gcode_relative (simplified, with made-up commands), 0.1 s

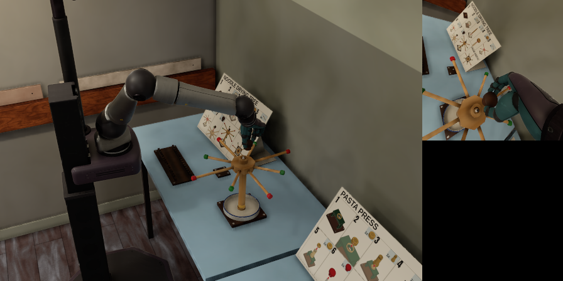R 542 -183 1088, -5 -1 -100, 71 71 -4, 31, tips 15 23 124, 24 69 125, 7 69 125, -10 43 56, -22 42 51. Base. Camera -46 -1614 2115, 25 80 -55, 95 -30 0

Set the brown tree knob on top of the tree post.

G91 G1 X-3.4 Y-2.6 Z-4.9 A0.2 B-0.1 C3.4 S16.4
